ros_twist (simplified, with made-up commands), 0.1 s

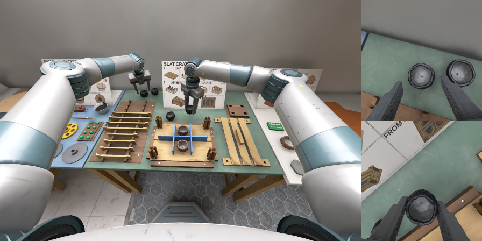R 671 -58 75, 1 0 -100, -76 -65 -1, 55. L 883 275 65, 34 14 -93, 38 -93 0, 72. Base. Head 0 49. Camera 136 0 586, 66 0 -75, 0 -100 0

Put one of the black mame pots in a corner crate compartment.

right_twist: {linear: {x: -0.182, y: 0.111, z: 0.044}, angular: {x: 0.00, y: 0.00, z: 0.00}}
right_gripper: {position: 0.045}
left_twist: {linear: {x: 0.000, y: 0.000, z: 0.000}, angular: {x: 0.00, y: 0.00, z: 0.00}}
left_gripper: {position: 0.072}
cmd_vel: {linear: {x: 0.000, y: 0.000}, angular: {z: 0.00}}
head: {pan: 0.00, tilt: 0.00}
